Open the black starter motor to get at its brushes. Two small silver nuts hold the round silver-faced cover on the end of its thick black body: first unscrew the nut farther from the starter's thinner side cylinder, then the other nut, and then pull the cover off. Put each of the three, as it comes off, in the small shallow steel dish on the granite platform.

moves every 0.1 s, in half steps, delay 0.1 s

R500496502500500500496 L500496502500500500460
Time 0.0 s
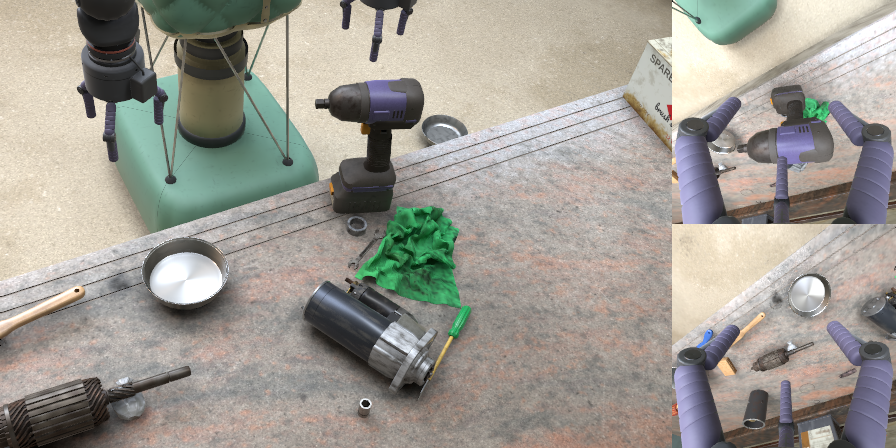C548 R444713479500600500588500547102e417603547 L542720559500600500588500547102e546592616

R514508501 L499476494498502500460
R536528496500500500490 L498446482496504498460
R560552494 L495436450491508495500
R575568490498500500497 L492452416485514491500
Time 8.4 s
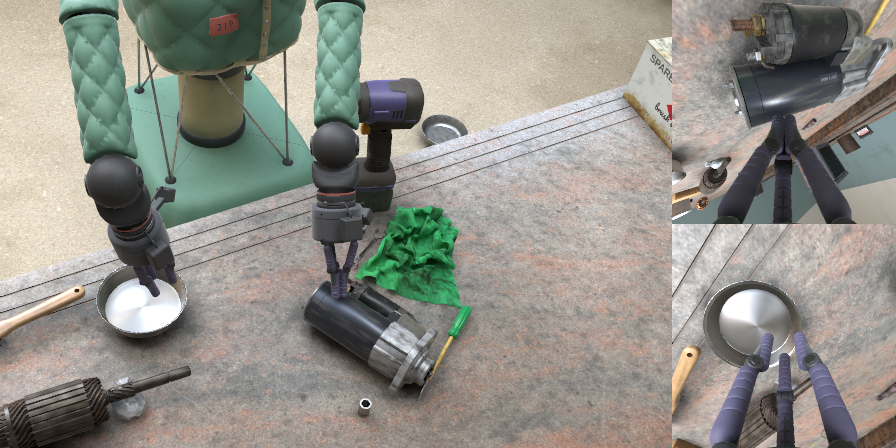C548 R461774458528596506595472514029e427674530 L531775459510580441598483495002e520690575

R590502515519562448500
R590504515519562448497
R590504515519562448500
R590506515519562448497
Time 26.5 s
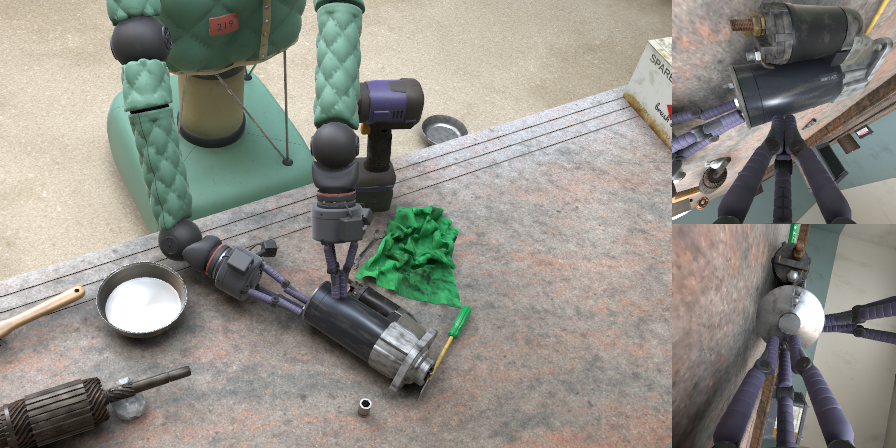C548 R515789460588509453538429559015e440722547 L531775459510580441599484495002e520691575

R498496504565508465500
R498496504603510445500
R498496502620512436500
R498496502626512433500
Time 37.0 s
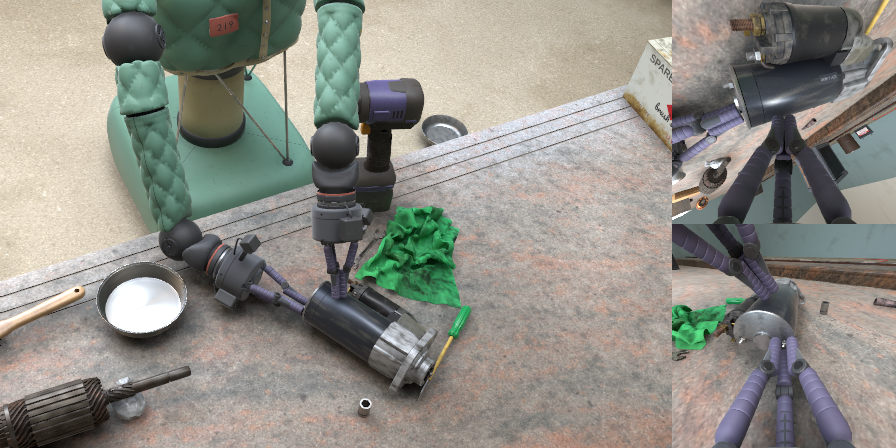C548 R515789460588509453464447423008e439717540 L531775459510580441599484495002e520691575

R500496504397490555500
R500496504378488565500
R500496504372486567500
R500496502372486567500
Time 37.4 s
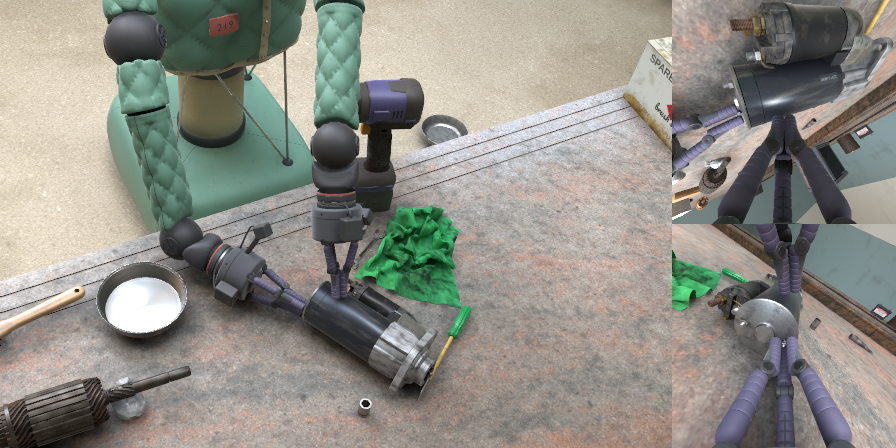C548 R515789460587509452492405469008e439718543 L531775459510580441599484495002e520691575

R500496502372486569500
R500496502372486569500
R500496504395488557500
R500496504437492533500
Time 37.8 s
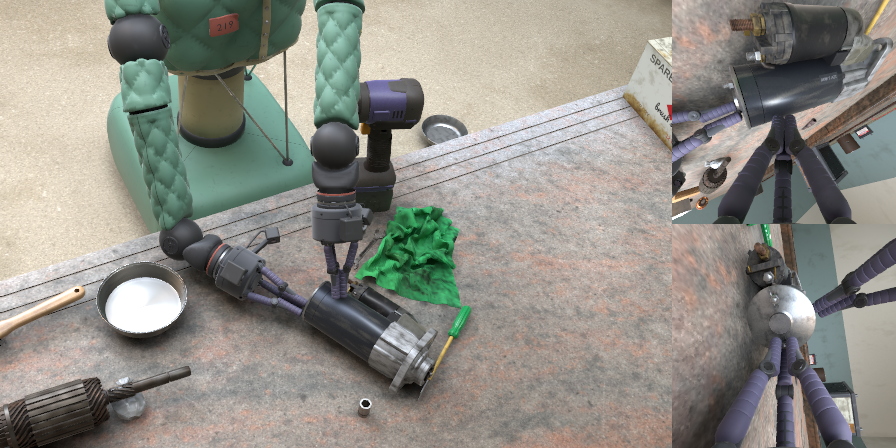C548 R515789460588509452532416544008e440721547 L531775459510580441599484495002e520691575

hold
hold
hold
R500496502500500500510
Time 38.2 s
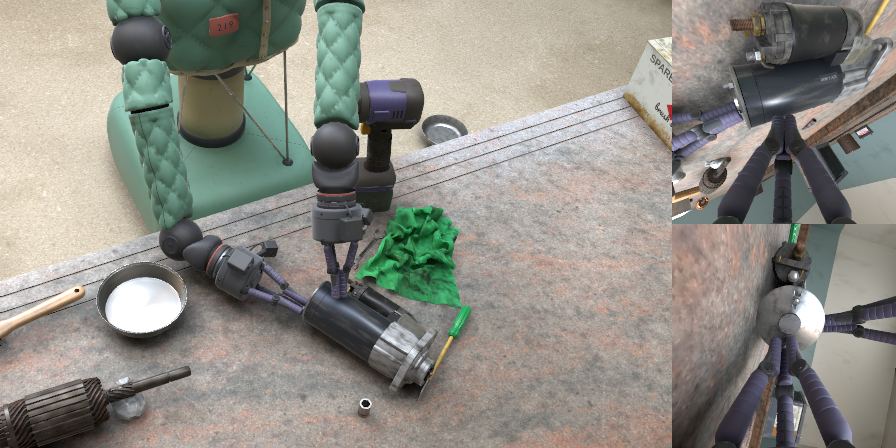C548 R515789460588509453539429559008e440722547 L531775459510580441599484495002e520691575

R500496502500500500507
hold
hold
R500496502508500497500
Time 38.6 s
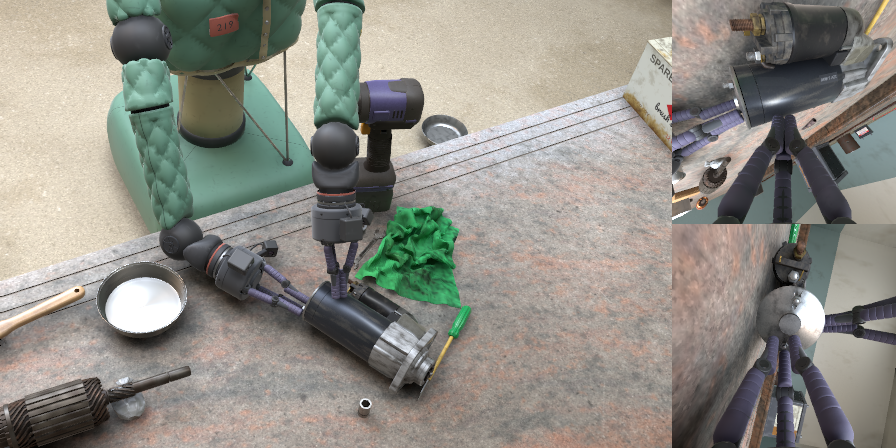C548 R515789460588509452539429559018e440722547 L531775459510580441599484495002e520691575

R498496502544504477500
R498496504586508455500
R498496502614510438500
R498496502624512433500
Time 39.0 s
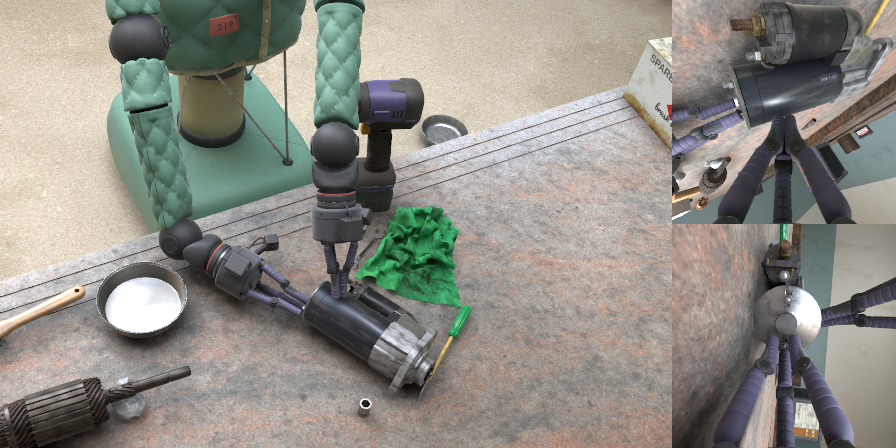C548 R515789460588509453526409531015e439720545 L531775459510580441599484495002e520691575

R500496502628512431500
R500496502628512433500
R502498502628512433500
R502496500620512436485
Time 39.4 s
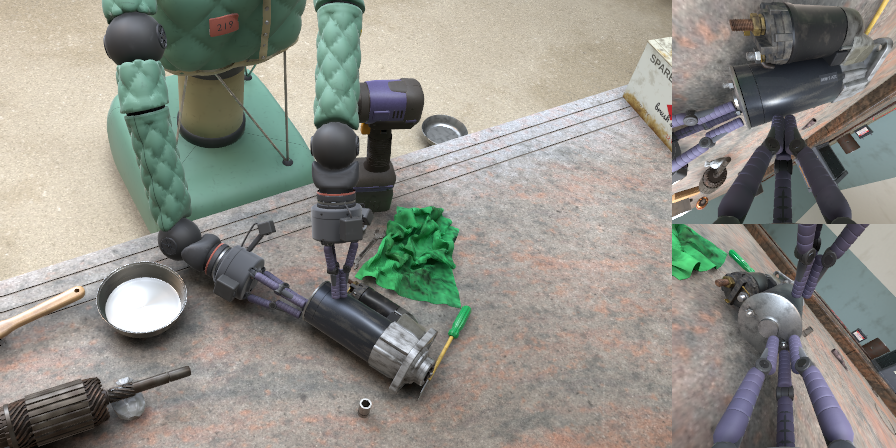C548 R515789460588509453485411456015e439717541 L531775459510580441599484495002e520691575

R504496500584510455500
R502496502542504478500
hold
hold
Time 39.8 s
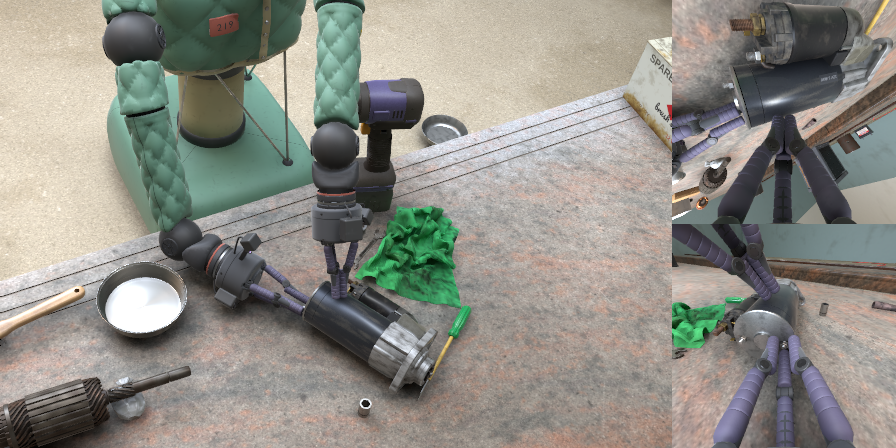C548 R515789460588509453464447423010e439717540 L531775459510580441599484495002e520691575

R500496502500500500500
R500496502492500505500
R500496502456496525500
R500496502414492547500
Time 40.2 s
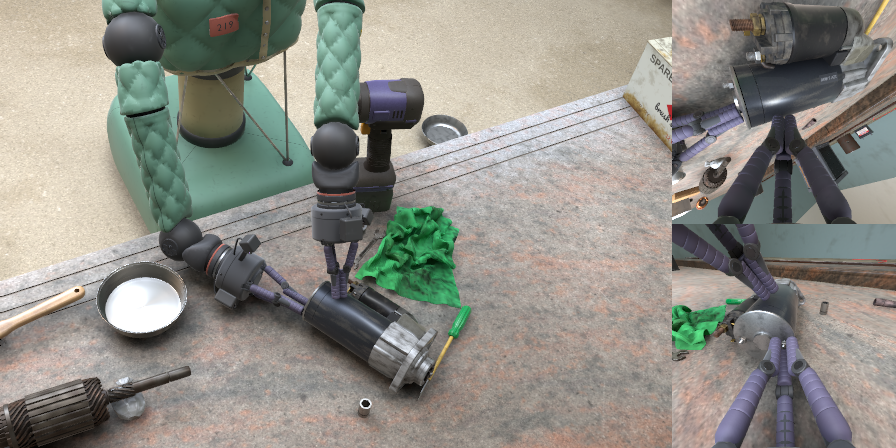C548 R515789460588509453467440427008e439717541 L531775459510580441599484495002e520691575

R500496502386488562500
R500496504374486567500
R500496504372486567500
R500496504372486567500
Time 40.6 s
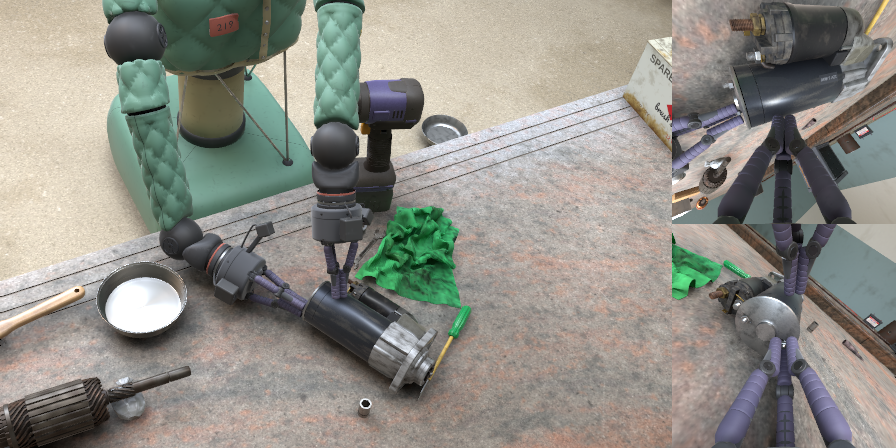C548 R515789460587509452498403478008e439718543 L531775459510580441599484495002e520691575

R500496504372486567500
R500496502380486564510
R500496502416490547507
hold
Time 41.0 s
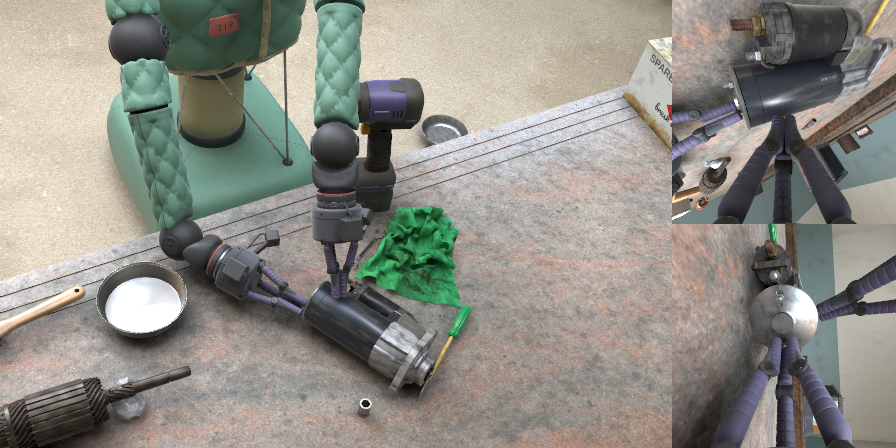C548 R515789460588509453535421550008e440722547 L531775459510580441599484495002e520691575

R500496504487498507500
hold
R500496502
R500496502508500495500
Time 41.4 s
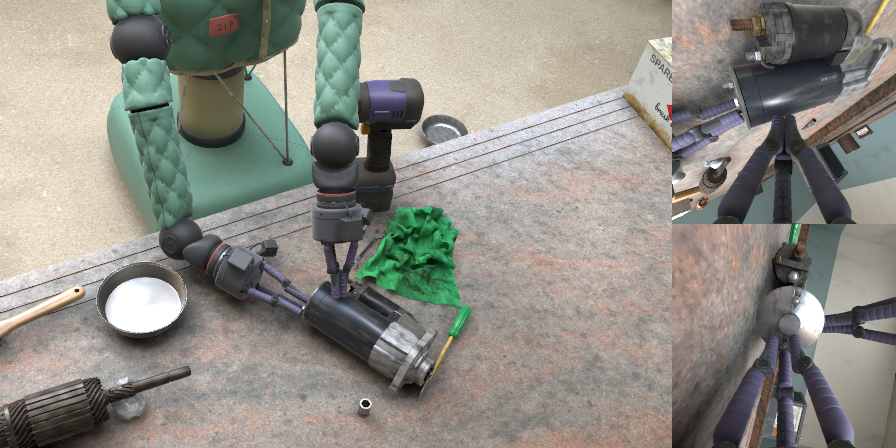C548 R515789460588509453539429559015e440722547 L531775459510580441599484495002e520691575

R498496502544504475500
R498496502586508455500
R498496502614512438500
R498496502626512433500
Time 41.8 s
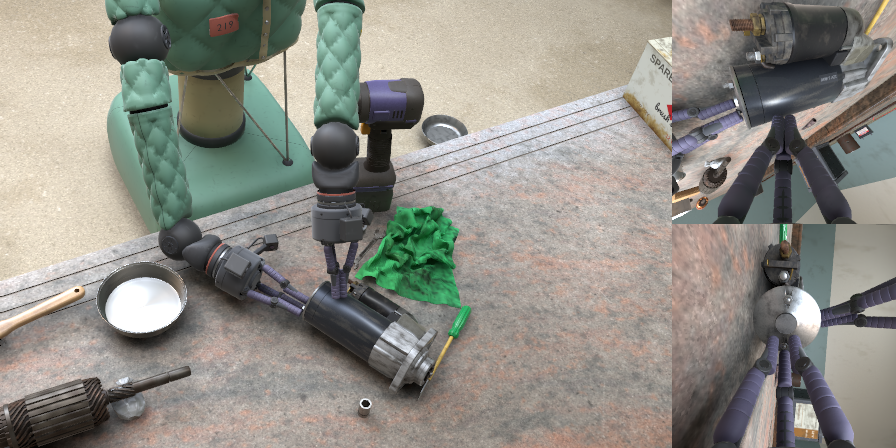C548 R515789460588509453526409532015e439720545 L531775459510580441599484495002e520691575

R500498504628512433500
R500496502628512433500
R502496500628514433500
R504496500620512436485
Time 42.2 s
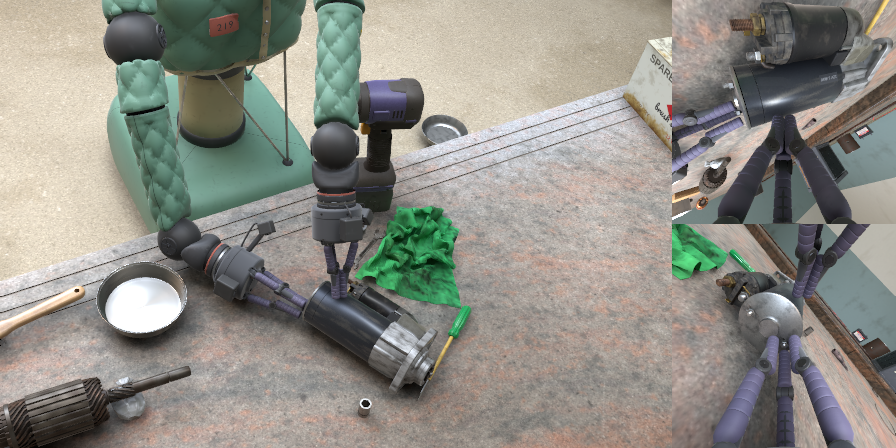C548 R515789460588509453485411456015e439717541 L531775459510580441599484495002e520691575

R504496500584508455500
R502498502542504478500
hold
hold
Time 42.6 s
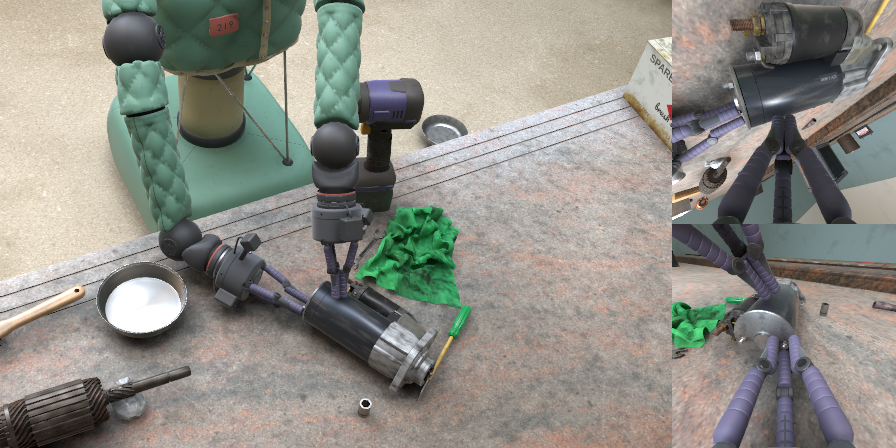C548 R515789460588509453464447423014e439717540 L531775459510580441599484495002e520691575

hold
hold
hold
R500496502492498505500
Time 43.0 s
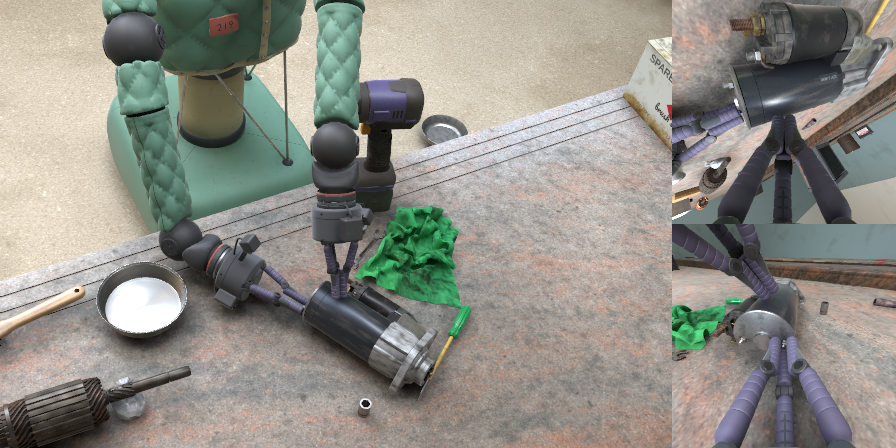C548 R515789460588509453464447423008e439717540 L531775459510580441599484495002e520691575

R500496502456496523500
R500496502416492545500
R500496502386488562500
R500496504376486567500
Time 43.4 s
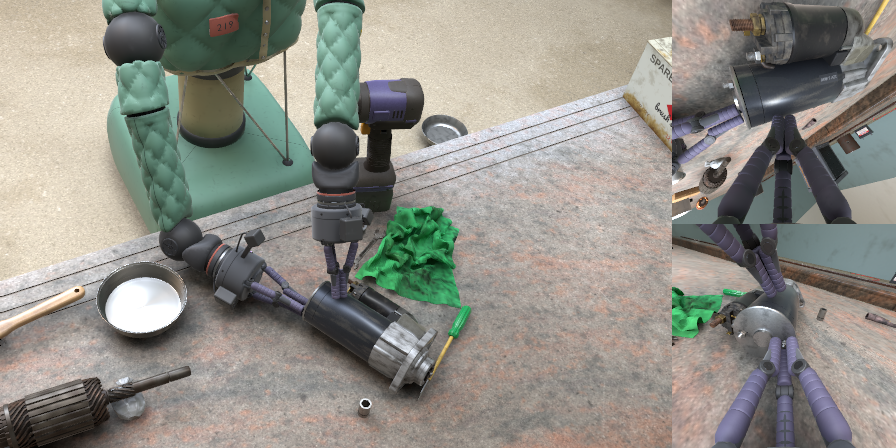C548 R515789460587509452477421443008e439718542 L531775459510580441599484495002e520691575

R500496504372486569500
R500496504372486567500
R500496502372486569500
R500496502378486565510e506524519
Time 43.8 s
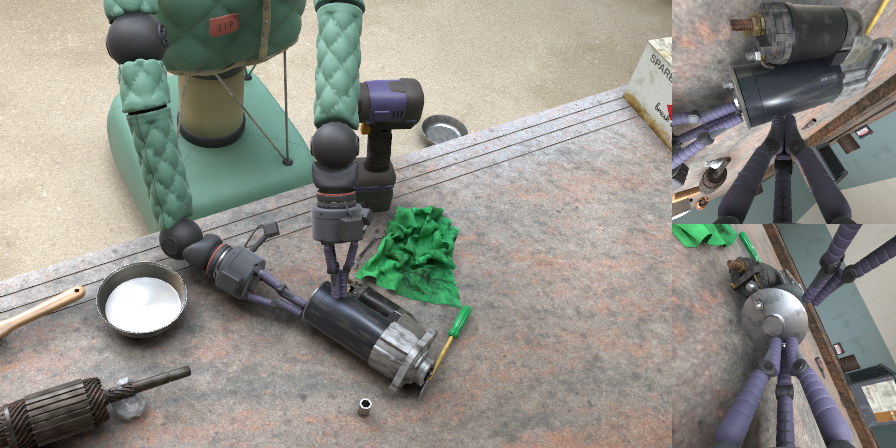C548 R515789460587509452519403516008e440720545 L531775459510580441599484495002e520691575

R500496502414490545507
hold
hold
R500496502506500497500
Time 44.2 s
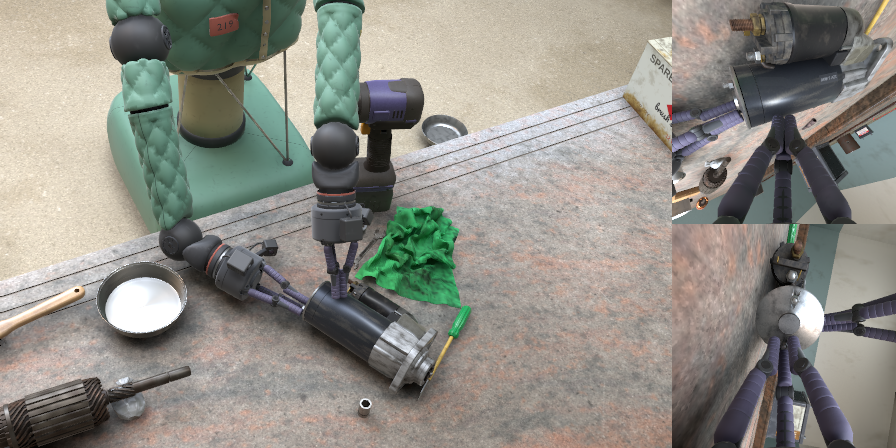C548 R515789460588509453538429559018e440722547 L531775459510580441599484495002e520691575

R498496504544504477500
R498496504586508455500
R498496504614512438500
R500496502624512433500
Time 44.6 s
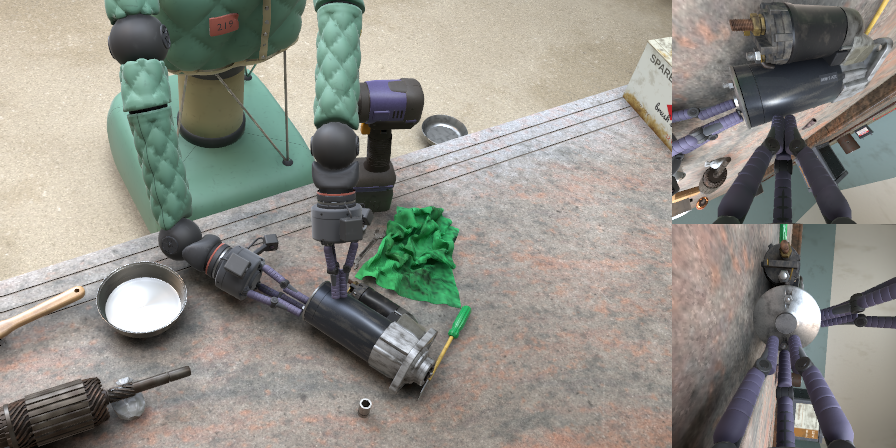C548 R515789460588509453526409532015e439719544 L531775459510580441599484495002e520691575

R500496502628512433500
R500496502628512433500
R500496500628514433500
R502498500620512436485
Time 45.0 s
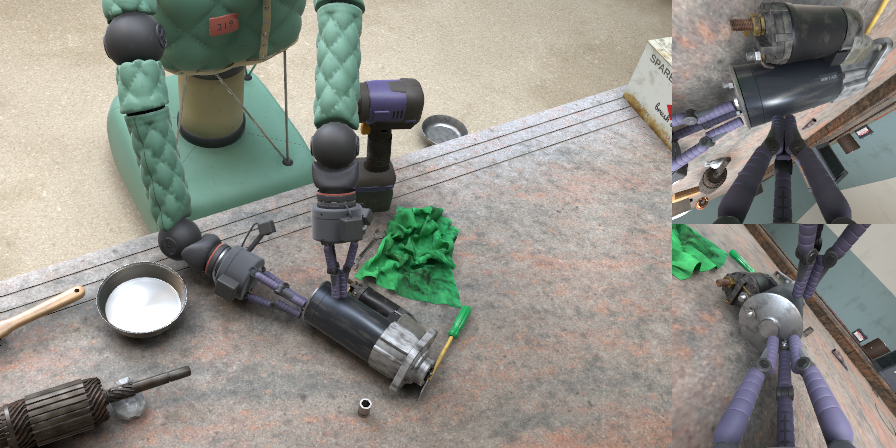C548 R515789460588509453485411456015e439717541 L531775459510580441599484495002e520691575

R504498500584508455500
R502498502542504478500
hold
hold
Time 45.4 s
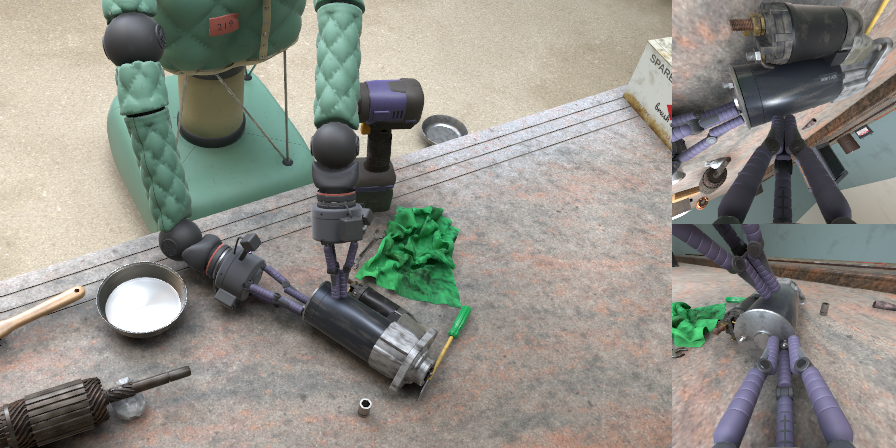C548 R515789460588509453464447423010e439717540 L531775459510580441599484495002e520691575

R500496502500500500500
R500496502492498505500
R500496502456496523500
R500496502414492545500
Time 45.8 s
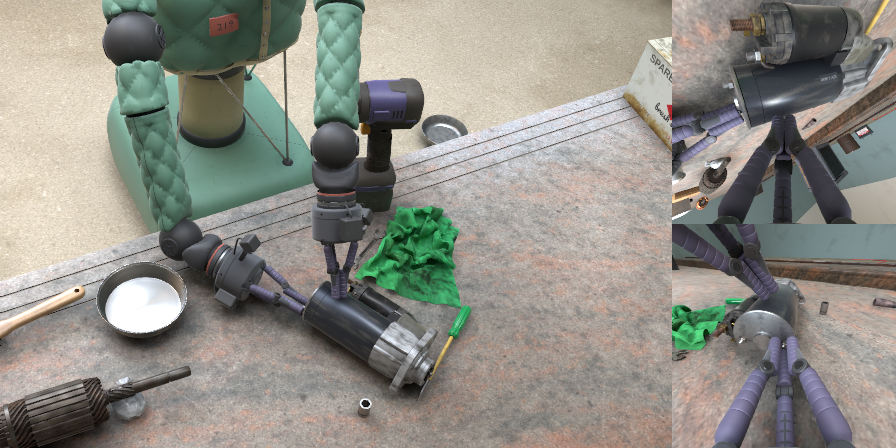C548 R515789460588509453465444425009e439717541 L531775459510580441599484495002e520691575

R500496504386488562500
R500496504376486567500
R500496504372486569500
R500496504372486567500
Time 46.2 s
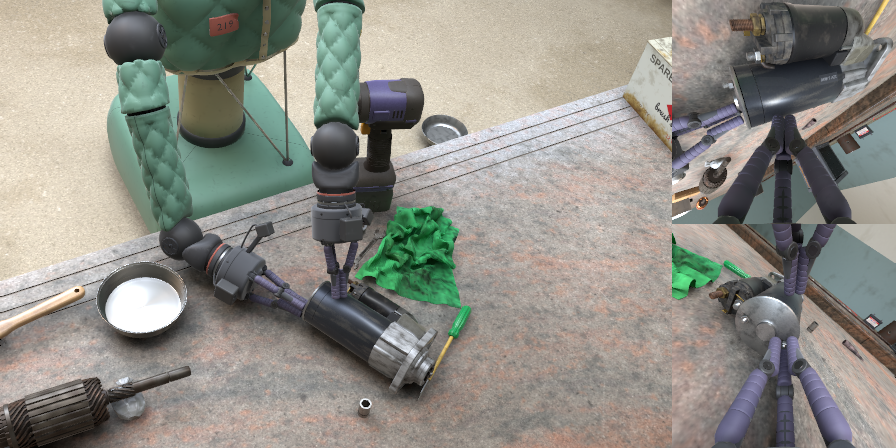C548 R515789460588509453498403477009e439718543 L531775459510580441599484495002e520691575

R500496504372486569500
R500496502380486564510
R500496502414490545507
hold
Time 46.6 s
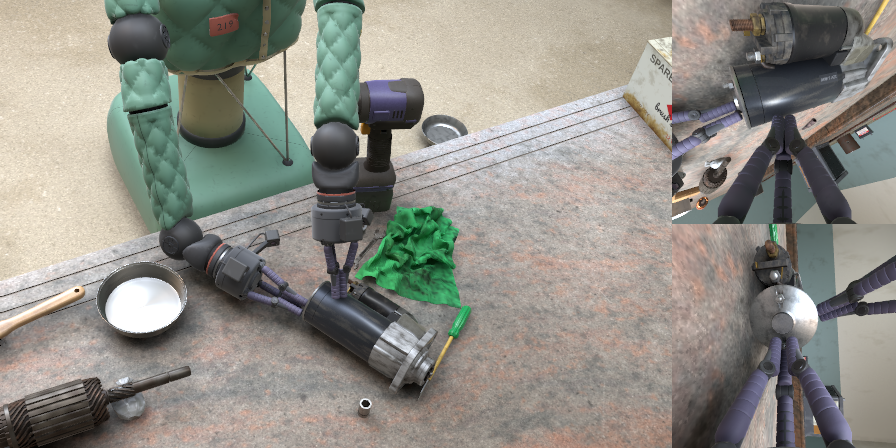C548 R515789460588509453535421550008e440722547 L531775459510580441599484495002e520691575

hold
R500496502498500502500
hold
R500496502508500497500
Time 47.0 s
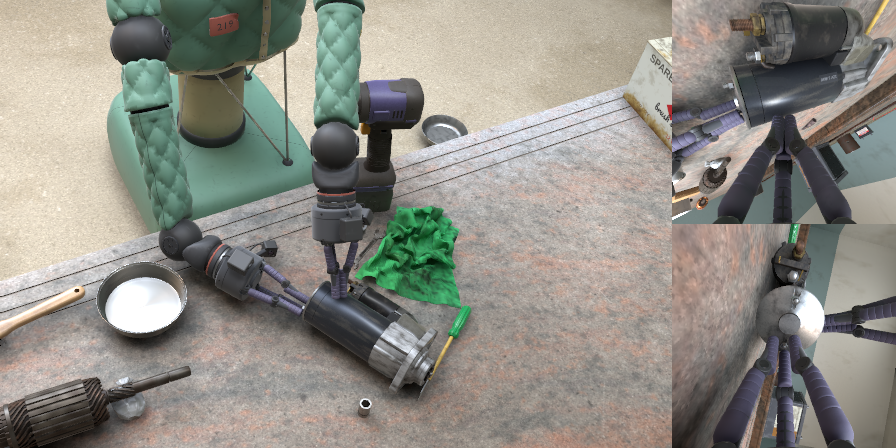C548 R515789460588509453539429559015e440722547 L531775459510580441599484495002e520691575

R498496504544504475500
R498496504586508453500
R498496504614512438500
R500496502624512433500
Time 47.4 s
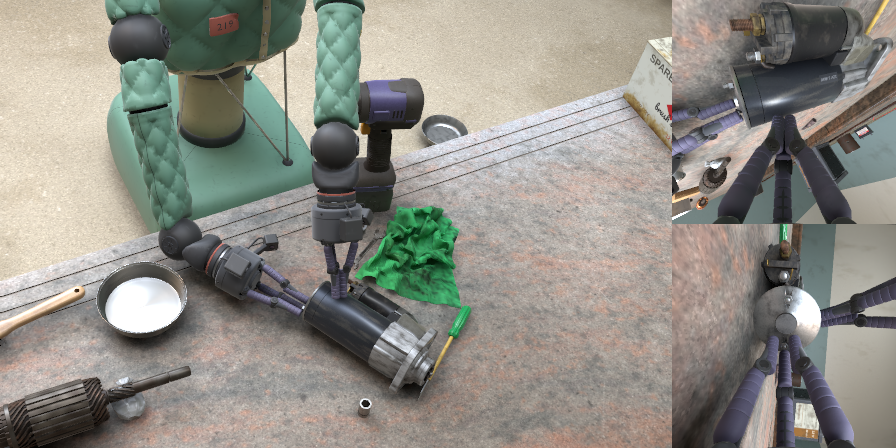C548 R515789460588509453526409532015e439720544 L531775459510580441599484495002e520691575

R500496502628512433500
R500498502628512433500
R500496500628512433500
R502496500620512436485
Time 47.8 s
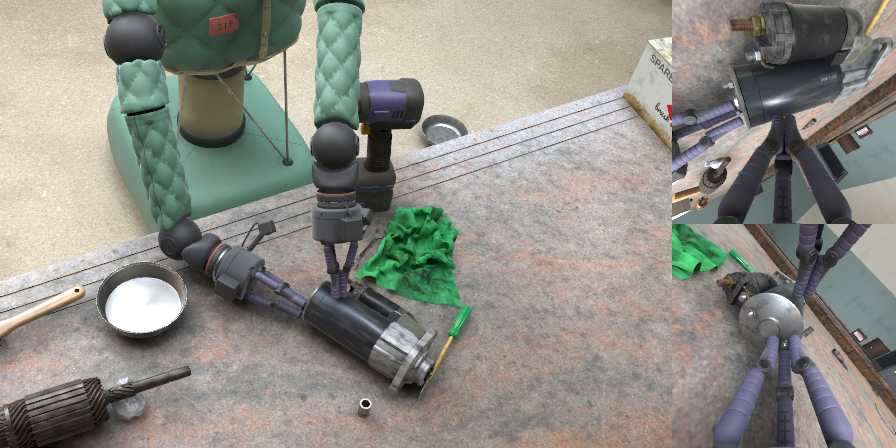C548 R515789460588509453485411456015e439717541 L531775459510580441599484495002e520691575

R502496500584508455500
R502496502542504478500
R502496502
hold
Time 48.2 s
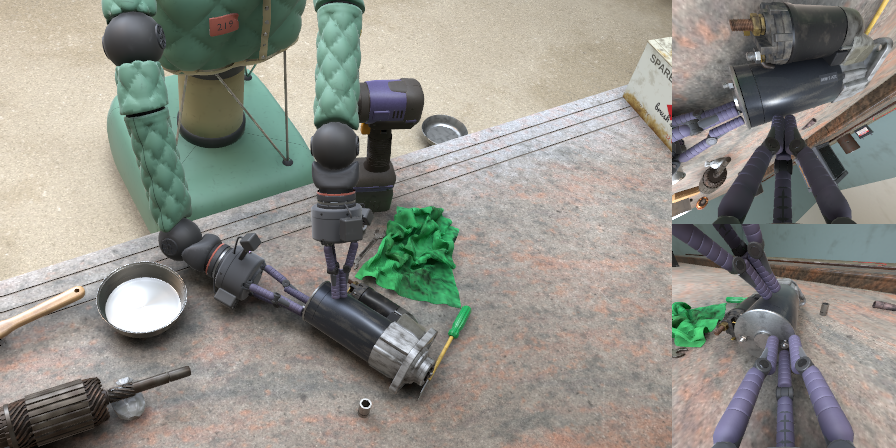C548 R515789460588509453464447423010e439717540 L531775459510580441599484495002e520691575

R502496502500500500500
R502496502492500505500
R502496502456496523500
R500496502414492545500
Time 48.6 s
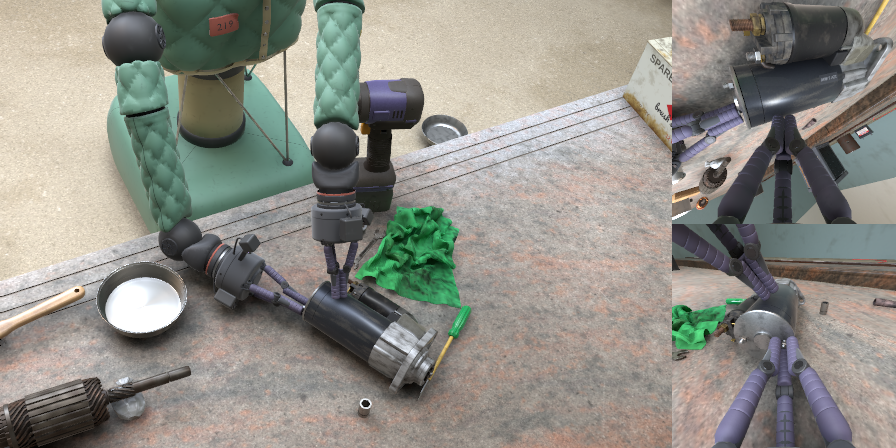C548 R515789460588509453465444425009e439717541 L531775459510580441599483495002e520691575

R500496502386488562500
R500496502374486569500
R498496504372486569500
R496496504372486569500
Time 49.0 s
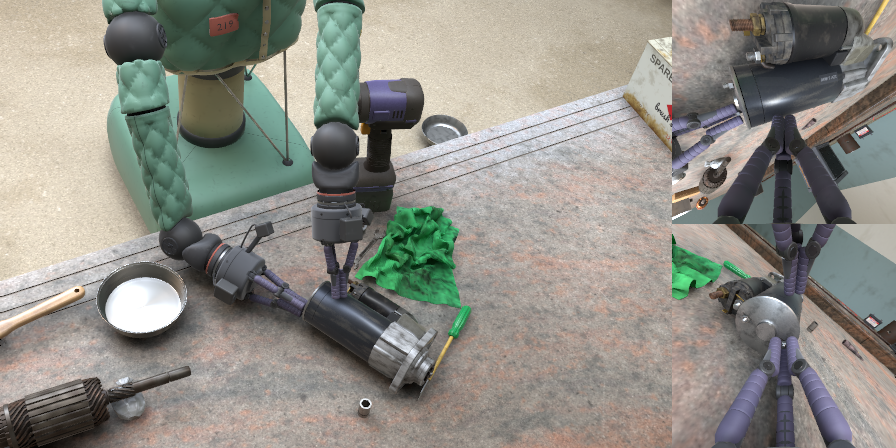C548 R515789460588509453498403478008e439718543 L531775459510580441599484495002e520691575

R496496504372488567500
R498496504380488564500
R500496504416490545500e503514512
R500496502456494523500
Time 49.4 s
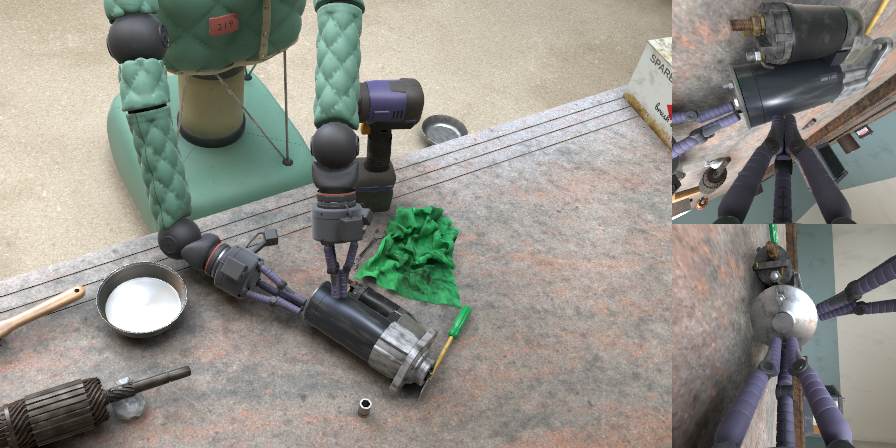C548 R515789460588509452535421550008e440721546 L531775459510580441599484495002e520691575

hold
hold
hold
R498496504
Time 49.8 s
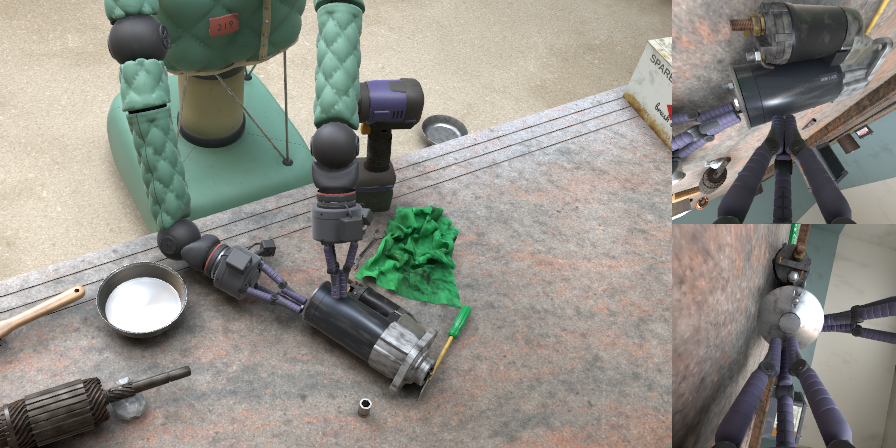C548 R515789460588508453538429559008e440721546 L531775459510580441599484495002e520691575

R495496509
R489496511
R485496514
R482496518
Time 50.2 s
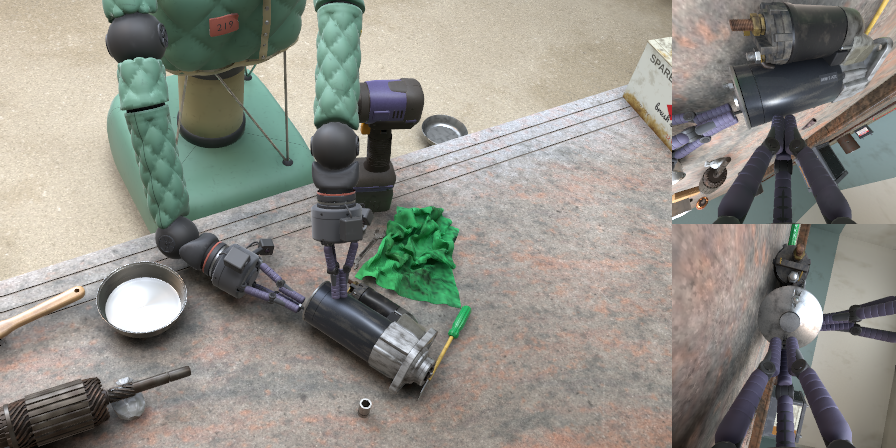C548 R513789462588508453538429559008e438720546 L531775459510580441599483495002e520691575

R478496518
R481498514
hold
hold
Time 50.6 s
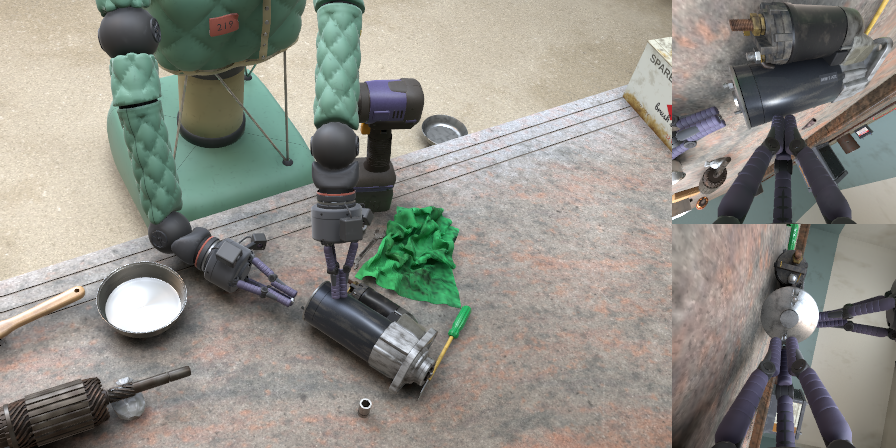C548 R510789464588508453538429559008e436717546 L531775459510580441599483495002e520691575

hold
R494484505513500511500e488442479
R487470509528498519500e477394456
R479454512539494530500
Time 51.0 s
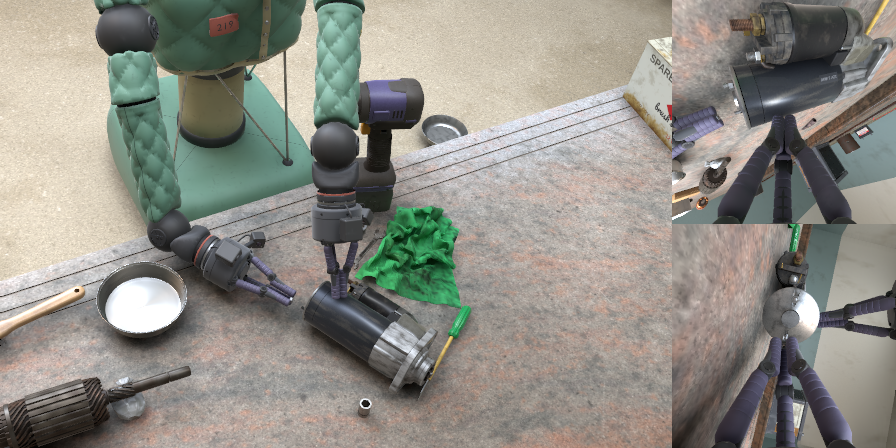C548 R509787464587515454542427554008e434709543 L531775458511580441599483495002e520691575

R468452517550490541500
R451454513551490549500
R432460505544488554500
R419472496534488555500
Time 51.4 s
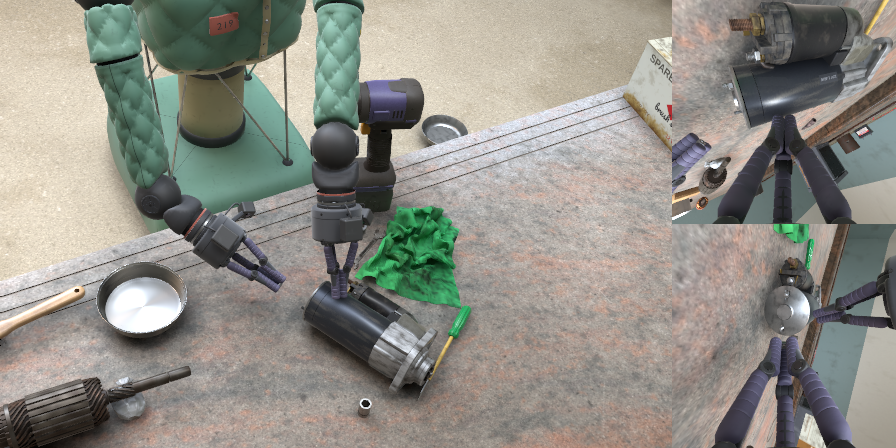C548 R501780467581549468558427536008e428682536 L531775458511580440598483495002e520691575

R410482489526486554500
R408488485521486552500
R406492483519486550500
R404494484517486553500
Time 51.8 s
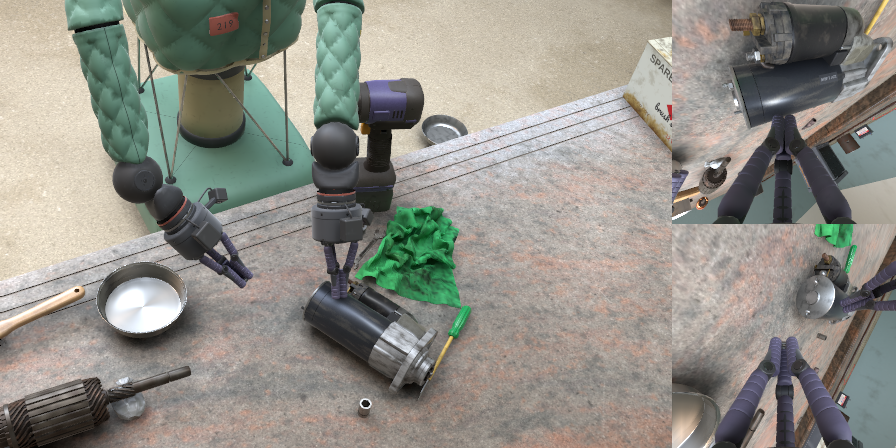C548 R486778464564575483575443533008e425670532 L531775458510580441599483495002e520691575

R400496482515486553500
R395500480516484557500
R394508481516484557500
R404522484515486553500
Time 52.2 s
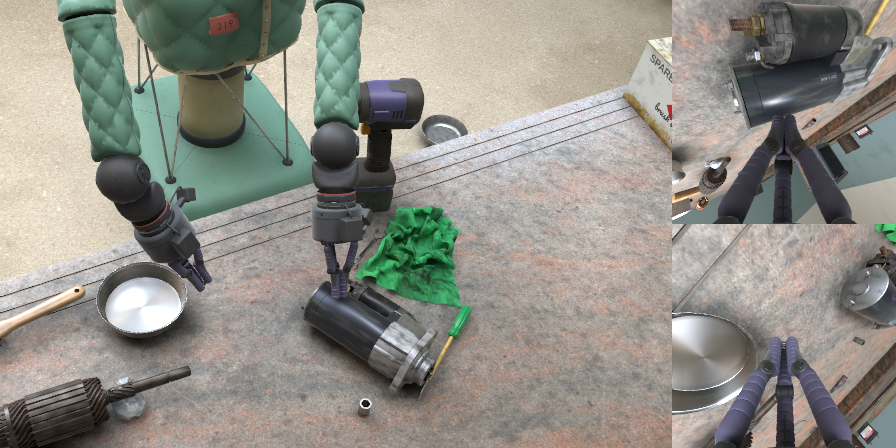C548 R469778461538592497586465536008e425670531 L531775458510580441599483495002e520691575

R422538488512490543500
R453552493507494527500
R478558498
R492552501
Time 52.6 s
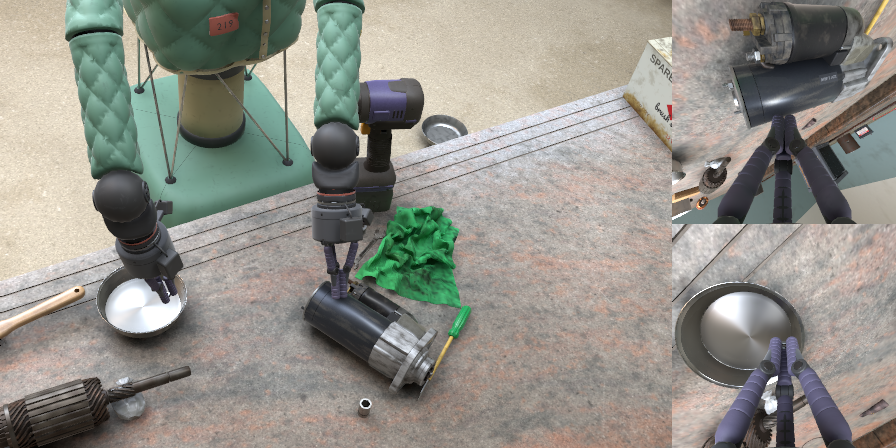C548 R458788459520598504590480539008e429681530 L531775458510580441599484495002e520691575

R498538502500500502510
R498518502500500500507
R500504500
R500498502
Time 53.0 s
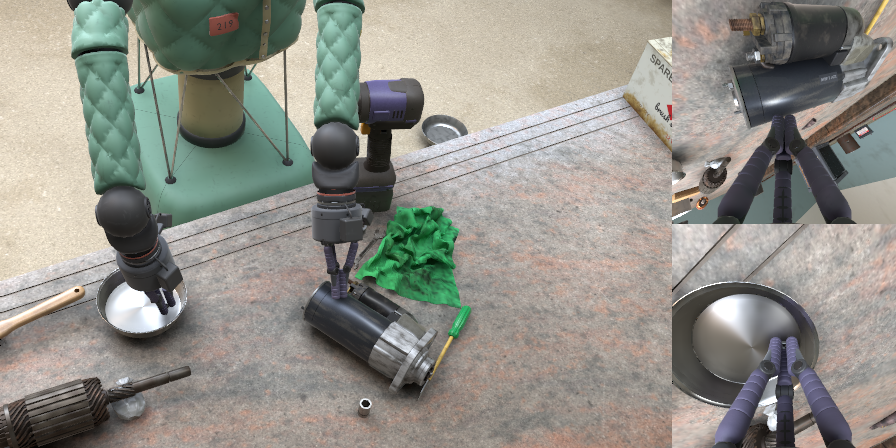C548 R458792459520598504590480539014e430687530 L531775458510580441599483495002e520691575

hold
hold
hold
hold
R502456502500502500500
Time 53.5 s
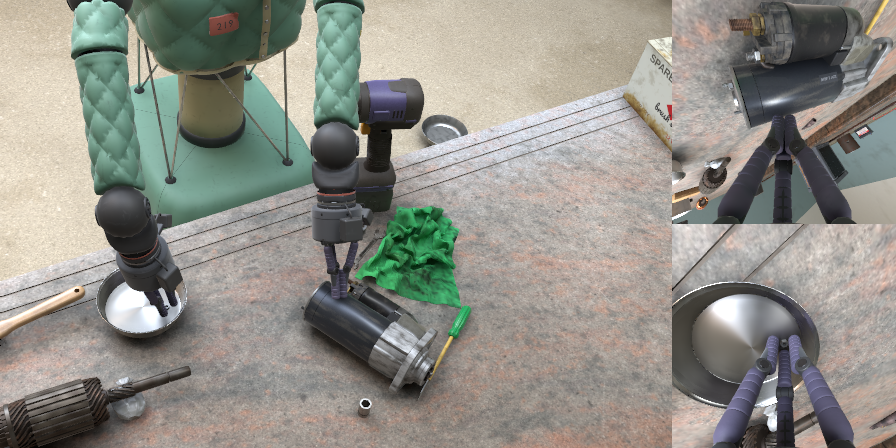C548 R458792459520598504590480539015e430687530 L531775458510580441599483495002e520691575

R508418503502506498500
R531402509507520485500
R558426520513536473500
R579458526518550460500
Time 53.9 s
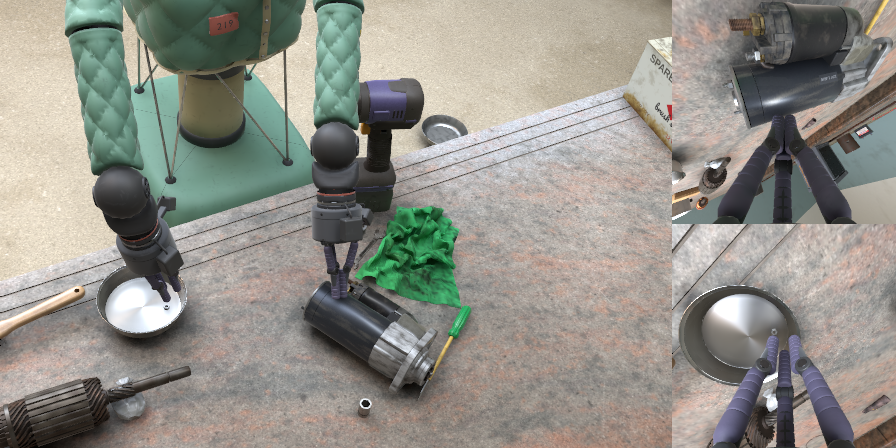C548 R463779461527596505592472529015e428674530 L531775458511580440598483495002e520691575

R587478527520556456500
R591492529521558454500
R591498529521558454500
R594502531521558452500
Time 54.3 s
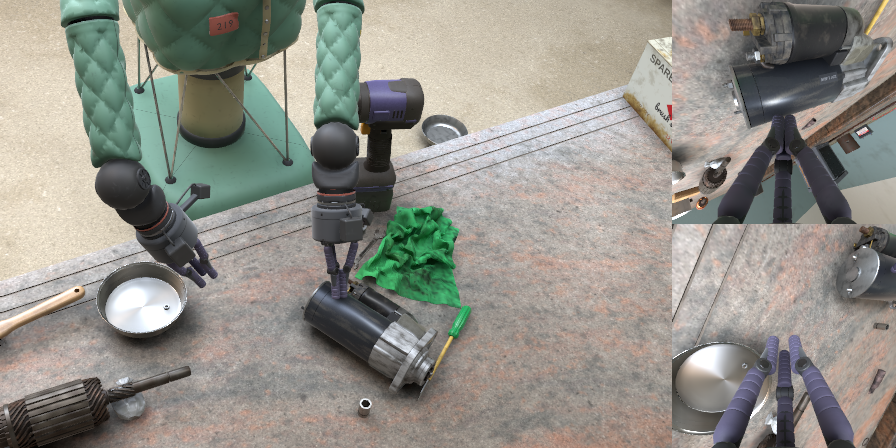C548 R479776465553585502584447493015e426671531 L531775458511580441599483495002e520691575

R592502531519560452500
R589504529519560452500 L499512508
R587504527519560454500
R585508528521560454500e520536520
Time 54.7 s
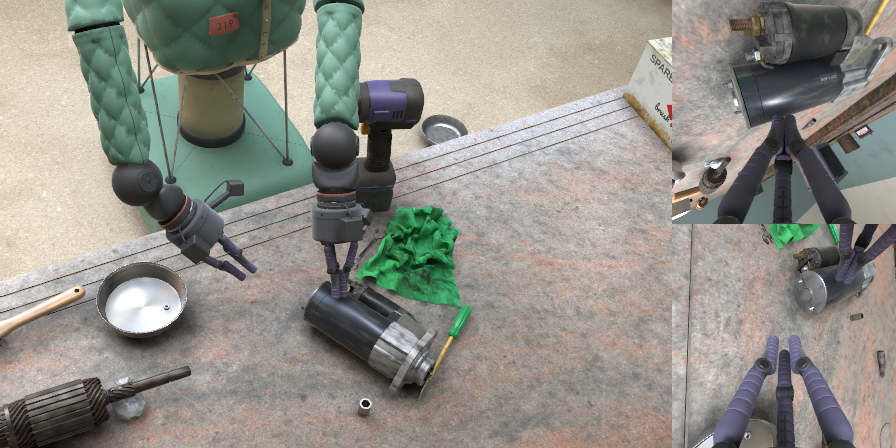C548 R495777470573567488557429459015e426672532 L531775458510580440599483495002e520691575

R583510528521560452500e528550533
R577516524523562449500e532562541
R568520519525564447500
R556528512527566445500
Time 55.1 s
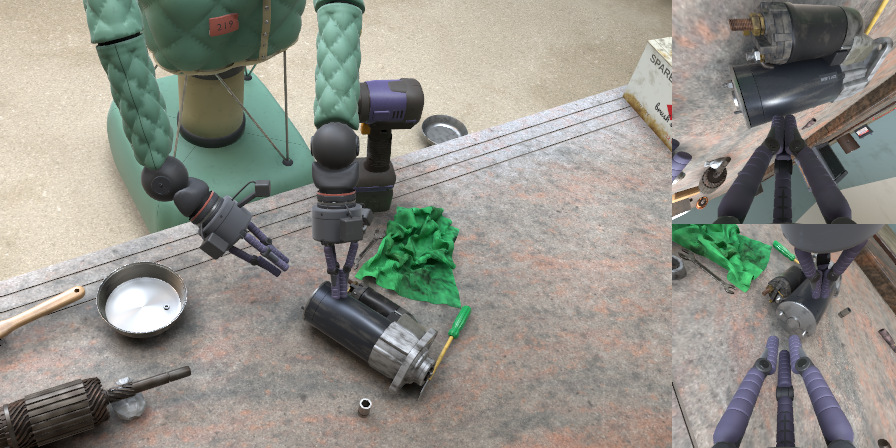C548 R509780474582547467515427434015e432681538 L531775458510580440599484495002e520691575

R547534509525564445500
R535534505521558450500
R526528503518550458500
R520522502515540466500
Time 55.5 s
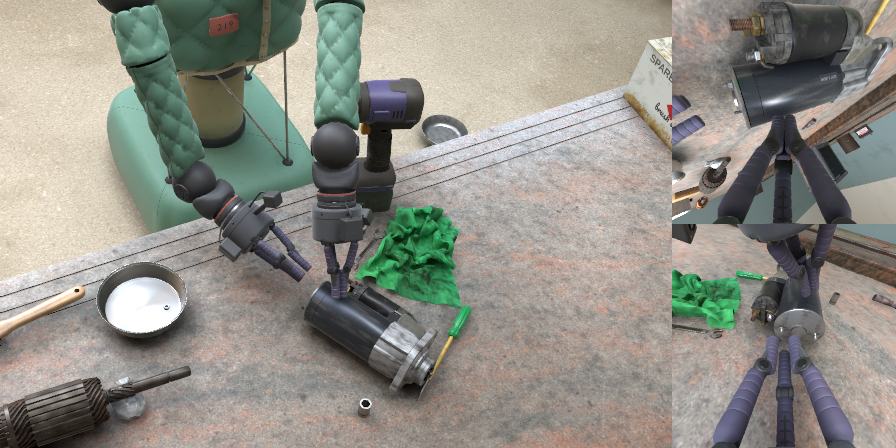C548 R516786475578528444469440427015e439694544 L531775458510580440599484495002e520691575

R517516504512530475500
R510508503506518483500
R504502502
hold
